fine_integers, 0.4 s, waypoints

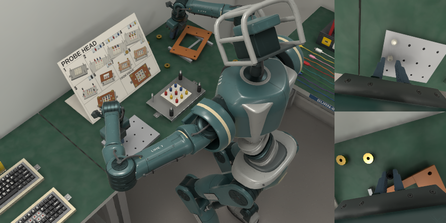R 652 -288 26, 21 2 -98, 0 -100 -2, 17. L 361 360 53, 0 0 -100, 0 -100 0, 28. Base. Camera -385 871 1357, 43 -45 -78, -74 -68 -1
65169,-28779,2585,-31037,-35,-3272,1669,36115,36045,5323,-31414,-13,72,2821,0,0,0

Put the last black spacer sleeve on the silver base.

62891,-24810,6073,-31060,-868,-3217,0,36111,36044,5326,-31398,-7,74,2821,-16,11,1
